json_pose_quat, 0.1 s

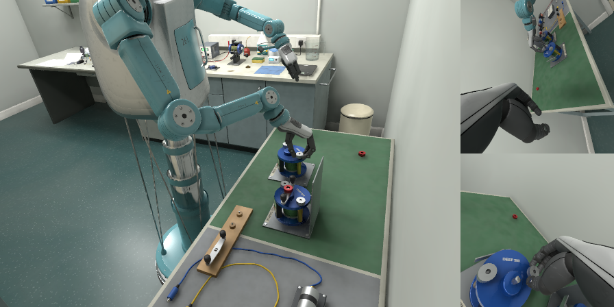R 478 -138 102, 0 0 -100, 100 -6 0, 15, tips 14 32 124, 24 62 125, 6 61 124. L 458 298 210, 31 14 -94, -42 91 0, 11, tips 16 -28 124, 16 -65 125, 6 -43 74. Base. Camera 459 -999 656, -20 82 -53, 98 18 -9
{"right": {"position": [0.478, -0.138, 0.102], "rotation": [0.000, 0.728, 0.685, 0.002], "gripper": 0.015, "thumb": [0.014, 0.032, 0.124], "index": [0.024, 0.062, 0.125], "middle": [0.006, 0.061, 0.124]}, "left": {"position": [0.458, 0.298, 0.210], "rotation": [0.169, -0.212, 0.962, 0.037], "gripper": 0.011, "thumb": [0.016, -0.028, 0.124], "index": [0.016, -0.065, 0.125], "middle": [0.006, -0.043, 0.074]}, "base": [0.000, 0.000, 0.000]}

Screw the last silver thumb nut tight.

{"right": {"position": [0.480, -0.139, 0.101], "rotation": [0.002, 0.733, 0.680, 0.001], "gripper": 0.000, "thumb": [0.018, 0.048, 0.119], "index": [0.023, 0.055, 0.123], "middle": [0.006, 0.057, 0.122]}, "left": {"position": [0.459, 0.297, 0.210], "index": [0.015, -0.065, 0.125]}}
